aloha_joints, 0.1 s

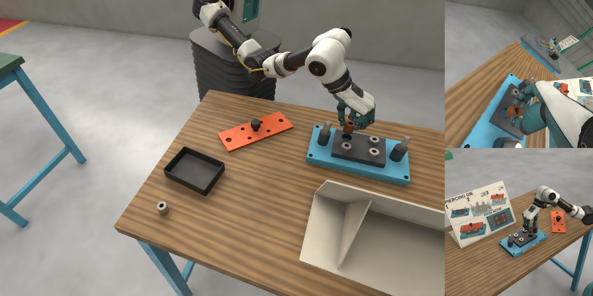R joints 70 1 67 19 -94 -24, 709 -183 102, 3 1 -100, 87 50 3, 21, tips 15 28 124, 24 64 126, 7 63 125, -10 41 57, -22 41 52. Torso joints 239. Base. Camera 938 -791 637, -56 38 -74, 63 78 -7
[1.213, 0.018, 1.169, 0.333, -1.637, -0.410, 0.22, 0.015, 0.028, 0.124, 0.024, 0.064, 0.126, 0.007, 0.063, 0.125, -0.010, 0.041, 0.057, -0.022, 0.041, 0.052, 0.239, 0.000, 0.000, 0.000]

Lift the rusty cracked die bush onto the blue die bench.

[1.281, 0.069, 1.164, 0.379, -1.704, -0.409, 0.06, 0.016, 0.041, 0.121, 0.023, 0.056, 0.124, 0.006, 0.057, 0.123, -0.010, 0.042, 0.056, -0.021, 0.041, 0.052, 0.239, 0.000, 0.000, 0.000]
